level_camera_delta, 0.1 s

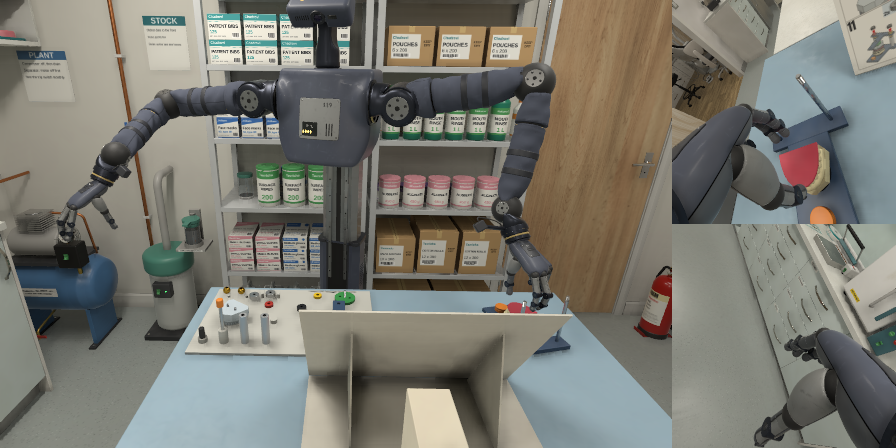R -675 430 1024, 0 100 0, -70 0 -71, 96, tips 15 -12 123, 21 106 124, 4 106 125, -13 107 122, -28 104 102. L 462 521 843, 0 100 -3, -41 3 91, 63, tips 15 -8 124, 24 -85 125, 6 -85 125, -10 -40 66, -22 -39 59. Base. Camera 615, 0 37 93, 100 -1 0

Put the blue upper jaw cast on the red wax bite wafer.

R500500500t500500500 L500478500500500500501t500500500i500500500m500499500r500500500l501500501 B500500500
